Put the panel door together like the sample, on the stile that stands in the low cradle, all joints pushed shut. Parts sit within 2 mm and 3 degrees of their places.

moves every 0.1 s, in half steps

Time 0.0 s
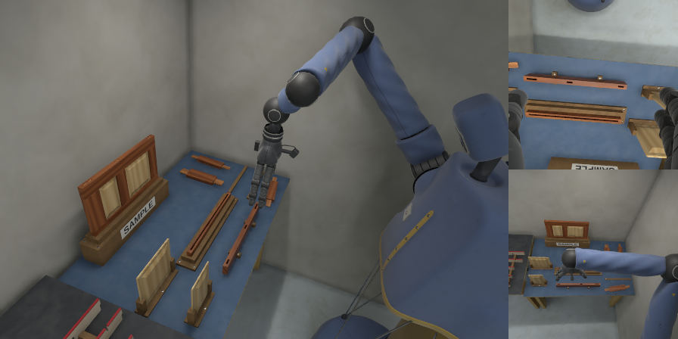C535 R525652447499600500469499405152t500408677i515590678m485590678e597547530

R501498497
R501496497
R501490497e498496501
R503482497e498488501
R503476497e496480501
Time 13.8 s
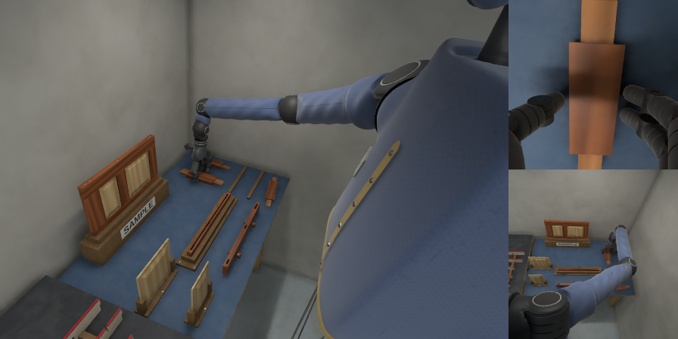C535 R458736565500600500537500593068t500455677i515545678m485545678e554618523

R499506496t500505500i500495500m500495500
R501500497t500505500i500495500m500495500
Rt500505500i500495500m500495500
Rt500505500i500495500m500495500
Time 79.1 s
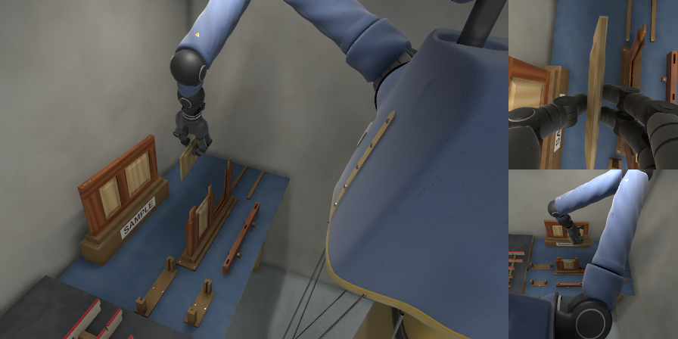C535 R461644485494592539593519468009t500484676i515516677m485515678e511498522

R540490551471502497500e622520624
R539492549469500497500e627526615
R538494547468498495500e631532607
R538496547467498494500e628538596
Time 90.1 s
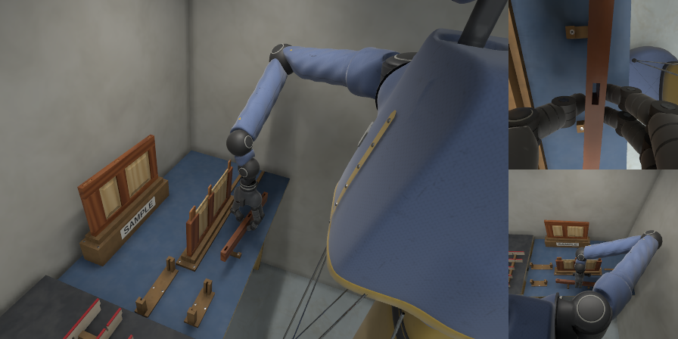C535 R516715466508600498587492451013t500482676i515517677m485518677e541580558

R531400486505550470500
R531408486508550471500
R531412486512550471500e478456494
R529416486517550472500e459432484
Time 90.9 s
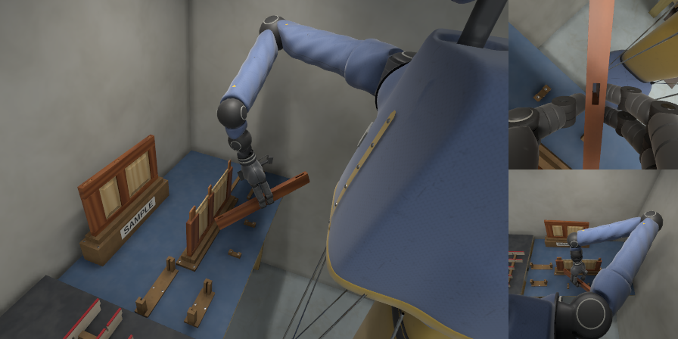C535 R528681462541591499528486405013t500482676i515517677m485518677e527555552

R510436494532546479500e446412457
R508442493534544482500e460446464
R504448494537542485500e460450464
R500452496539542489500e456438453
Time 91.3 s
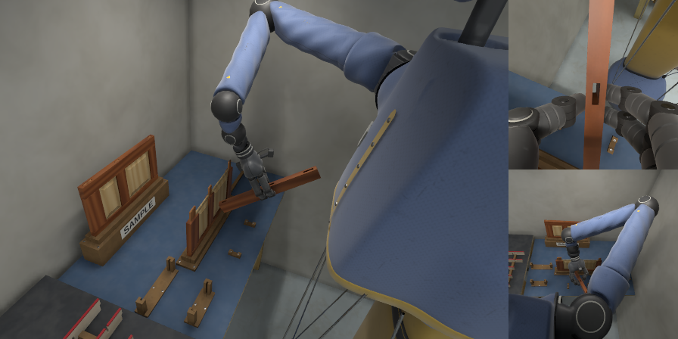C535 R530670461551586504500504400013t500482676i515517677m485518677e517540543

R495458498540540493500e457442452
R491462499542540498500e460436449
R487468501541538501500e466442451
R482472503541538505500e474458461
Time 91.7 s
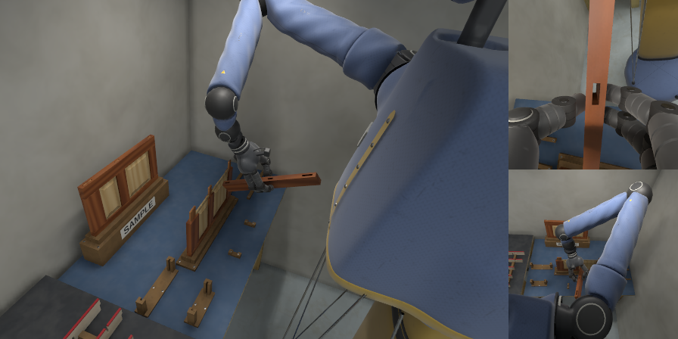C535 R528661462557581513469536412013t500482676i515518677m485518677e508527532

R476478505540538510500e482478475
R472486507540540514500e487484484
R469490508537540518500e489468477
R463496510533540524500e494452474
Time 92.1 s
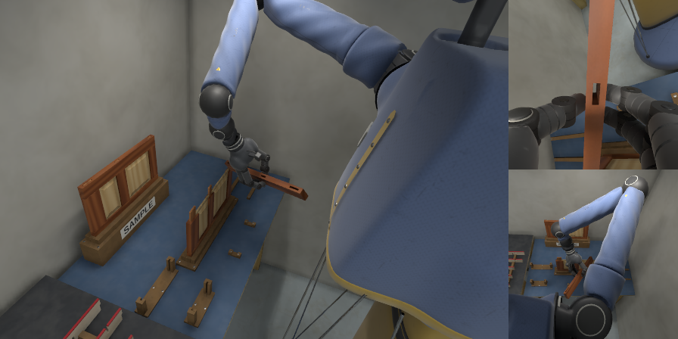C535 R522659464554582520442553438013t500482676i515518677m485518677e505521527

R458498512530540527500e504460490
R456504513524540529500e518484512
R454508514521542531500e526498528
R451512517515544533500e538502541
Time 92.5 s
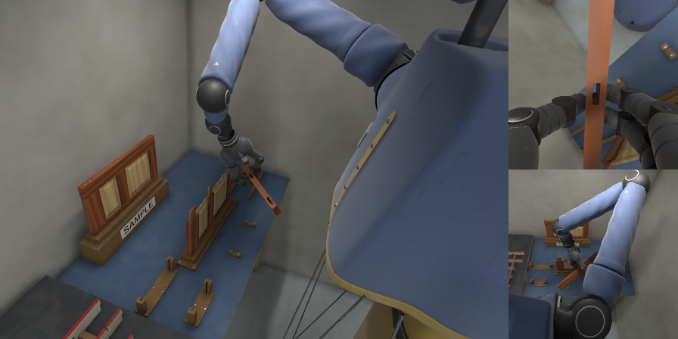C535 R513660467543588521418548469013t500482676i515518677m485518677e507516527

R447516519510544537500e548522556
R447518519506544536500e559534567
R449520518501544536500e563532566
R450520515497542536500
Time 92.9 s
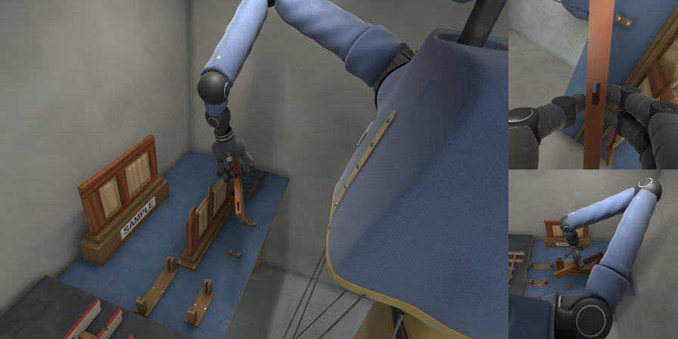C535 R501664472526595514404527500013t500482676i515518677m485518677e517521539

R452518515494540535500
R458516512492536529500e581560573
R464512512491532527500e581568569
R474510510492526523500e571554556
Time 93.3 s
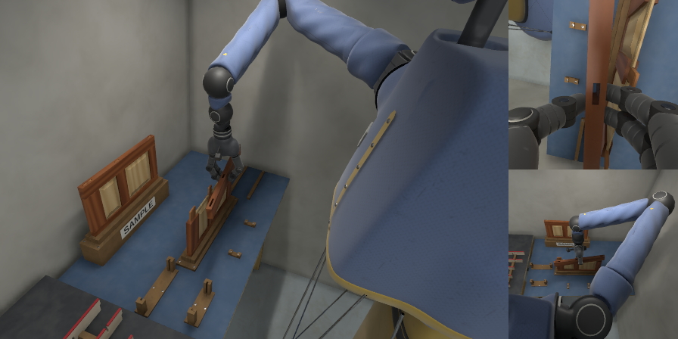C535 R491668475508600504404507526013t500482676i515518677m485518677e531530552

R481504505492520518500e563544546
R489500500494510511500e544534530
hold
hold
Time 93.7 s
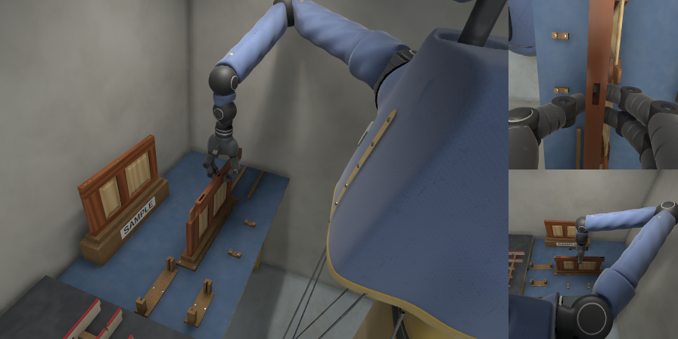C535 R488669476500600500406500534013t500482676i515518677m485518677e539536557

hold
R486500501501500504500
R472502507502500506500
R466504507502500506500
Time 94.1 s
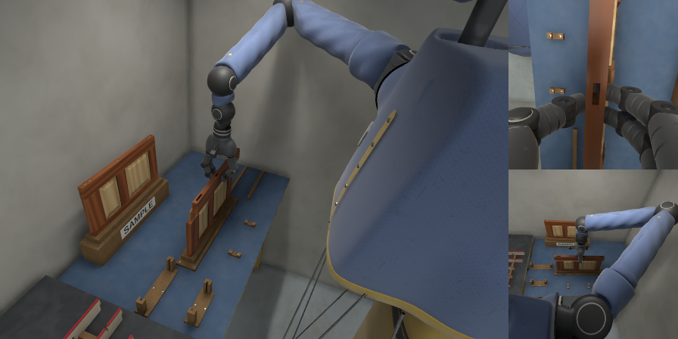C535 R485670477498600501406498534013t500482676i515518677m485518677e538536557

R468506506502500506500
R477508503
R491508499
R499510498501500502500
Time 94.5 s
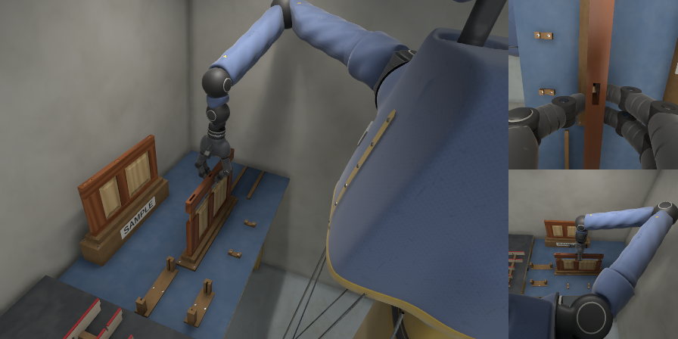C535 R480672478496600501406496534013t500482676i515518677m485518677e537538556

R501512497e507528506
R501514497e510538509
R501518497e507538508
R501520497e504528505
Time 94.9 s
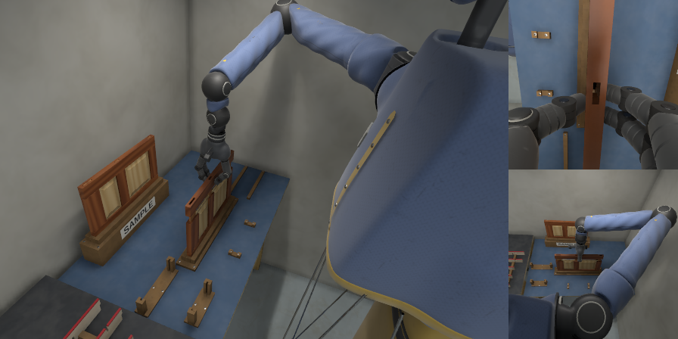C535 R480676479496600502406495534013t500482675i515518677m485518677e537544557

R502524495
R502518495
hold
hold
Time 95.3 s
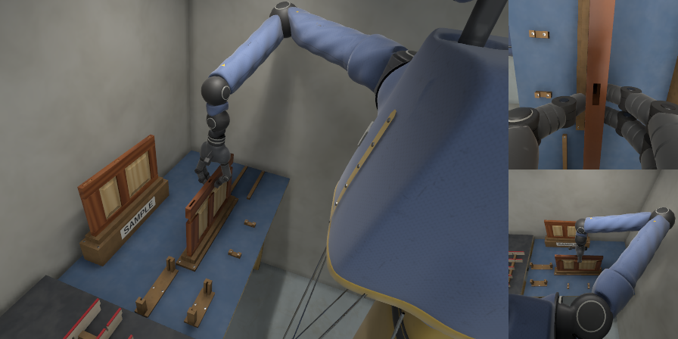C535 R480679479496600502406495534013t500482675i515518677m485518677e537546557

hold
R504510499
R504522500
R504526499
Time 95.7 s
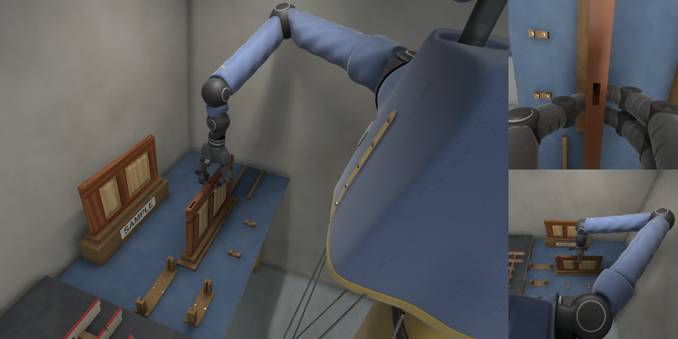C535 R480680479495600502406495534013t500482675i515518677m485518677e537548557

R502526499t500515494i500487496m500488495
R502520499t500505499i500496499m500496499
R503514497t500499500i500501500m500501500
R503508497t500498500i500502500m500502500
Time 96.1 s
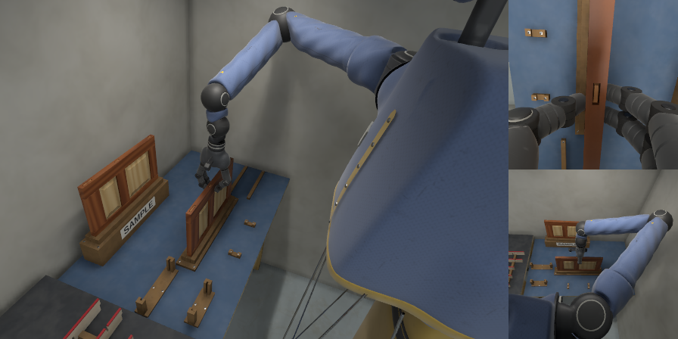C535 R480685479496600502406495534015t500481676i515519678m485519678e537550557

R503508497499502498500t500497500i500503500m500503500
R501520497498502494500t500496500i500504500m500504500
R499536496497500493500t500490500i500510500m500510500
R499554496498500494500t500491500e484530493
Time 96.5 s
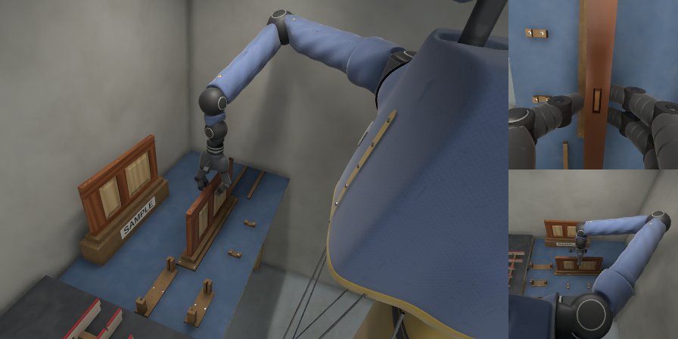C535 R480690479499600500406499535026t500475676i515524678m485524678e535553557

R501566497t500493500
R503568497
R503558497e501554497
R503542497e509552501
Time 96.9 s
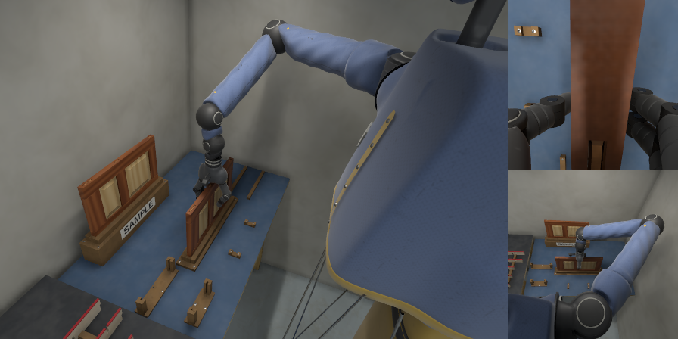C535 R480704479500600500406501535039t500469676i515530678m485530678e532562555

R501530497e515546505
R503522497e512534504
R504528499
R504528499
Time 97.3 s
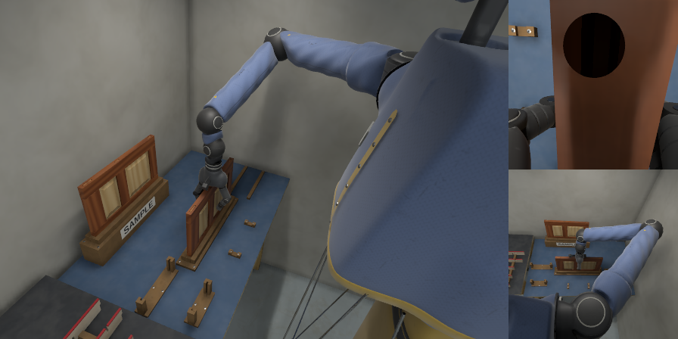C535 R480706479499600499406500535039t500468676i515530678m485530678e534568555

hold
hold
hold
hold
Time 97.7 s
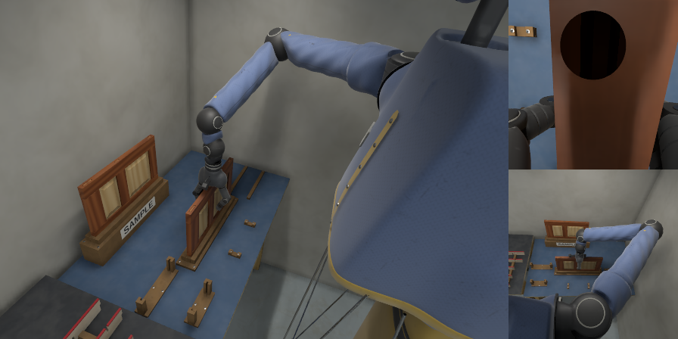C535 R479707479499600499406499535039t500468676i515530678m485530678e534568555

R506508500t500495500i500505500m500505500
R506484500t500486500i500514500m500513500
R504446499t500483500i500517500m500517500e510466509
R503408497i500513500e516444513
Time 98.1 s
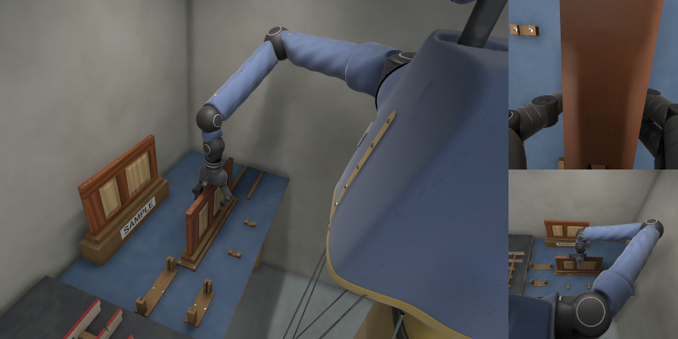C535 R480705479500600500406500535056t500460676i515538678m485538678e535565556

R502386495e518436512
R502384495e517438510
R503386497e516434507
R499388498
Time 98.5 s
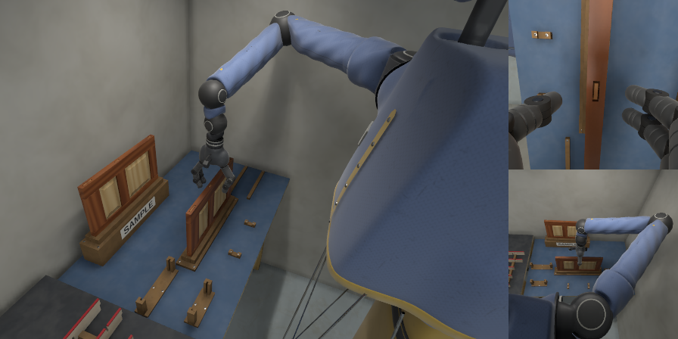C535 R480679479499600500406499535075t500451676i515548678m485548678e539551559

R499390498
R499392498
R499410498e516446502
R501434497e506446493
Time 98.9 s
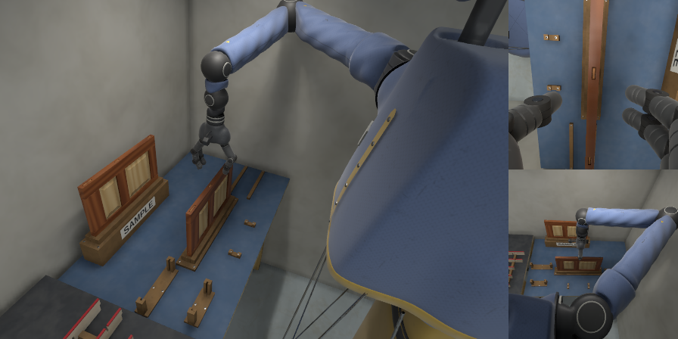C535 R480659479499600500406499535075t500451676i515548678m485548678e543539560

R500464496e502464495
hold
hold
hold
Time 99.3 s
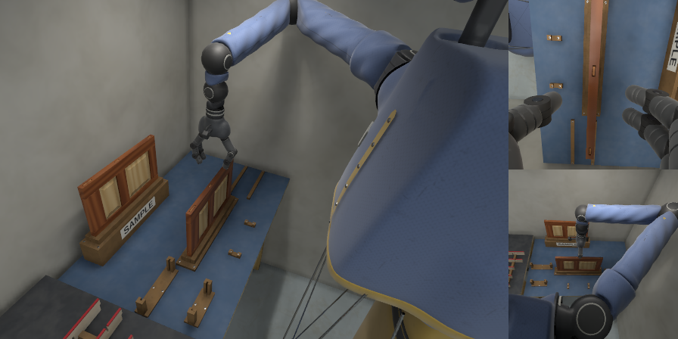C535 R480654479500600500406500535075t500451676i515548678m485548678e542534559

hold
hold
hold
hold
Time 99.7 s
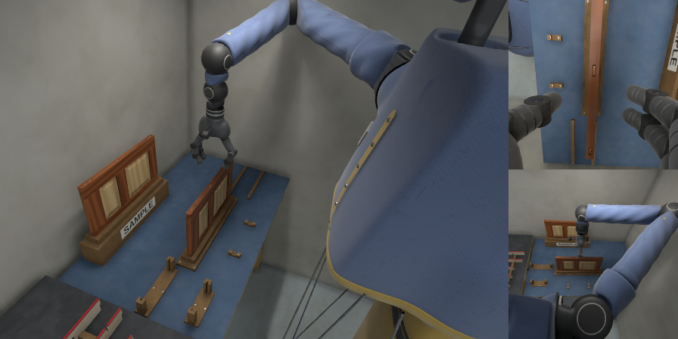C535 R480654479500600500406500535075t500451676i515548678m485548678e542534559

hold
hold
hold
hold
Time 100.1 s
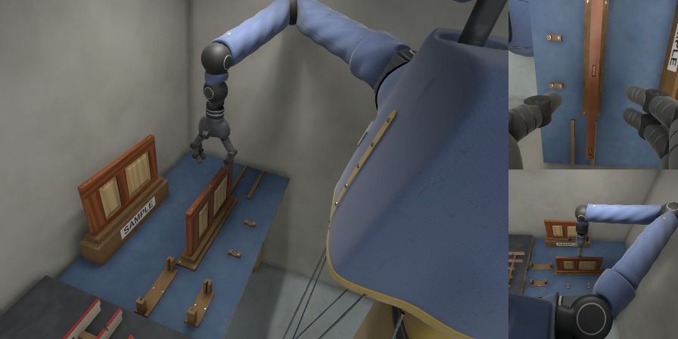C535 R480654479500600500406500535075t500451676i515548678m485548678e542534559

done
